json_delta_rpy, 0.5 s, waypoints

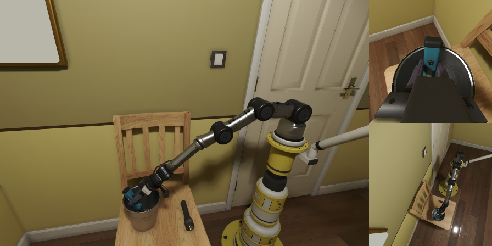R 727 -30 596, 61 -21 -77, -42 -91 -9, 34. Camera 648 648 1320, -20 -88 -44, -98 21 3

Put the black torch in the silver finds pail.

{"arm": {"position": {"x": 0.1, "y": 0.1, "z": 0.7}, "grip": 0.58}}
